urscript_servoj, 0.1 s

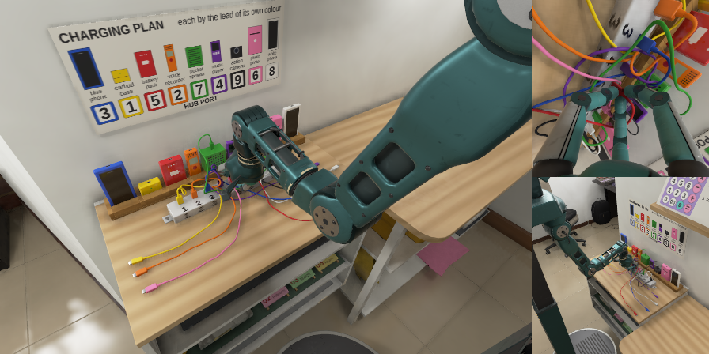R joints -4 13 91 0 -101 3, 556 23 63, 68 0 -73, 73 1 68, 7, tips 0 -12 153, 13 8 153, -7 4 151. Torso joints 763. Base. Camera 10 283 592, 61 -42 -67, -55 -83 1
servoj([-0.0645, 0.2259, 1.5821, -0.0082, -1.7621, 0.0571])
rq_move(243)
set_thumb([0.000, -0.012, 0.153])
set_index([0.013, 0.008, 0.153])
set_middle([-0.007, 0.004, 0.151])
set_torso([0.763])
set_base([0.000, 0.000, 0.0000])

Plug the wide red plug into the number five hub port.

servoj([-0.0640, 0.2302, 1.5591, -0.0042, -1.7558, 0.0557])
rq_move(255)
set_index([0.007, 0.005, 0.152])
set_middle([0.002, -0.001, 0.145])
set_base([0.000, 0.000, -0.0005])
